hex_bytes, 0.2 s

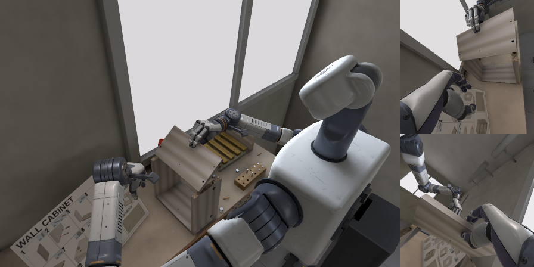R 4 698 769, -63 51 -59, -37 -86 -34, 10, tips 15 35 124, 23 60 125, 7 60 126, -10 43 56, -22 42 51. L -176 713 566, 1 100 0, -12 0 -99, 36, tips 15 -21 124, 24 -73 126, 7 -73 125, -10 -40 66, -22 -39 59. Base. Camera 1031, 2 64 77, 100 -4 0

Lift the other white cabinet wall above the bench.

8058048057F57F6808FFF8008008008008008008008008008008008008008008008008008008008008009F4800800800800800800800800800800800800800800800800800800
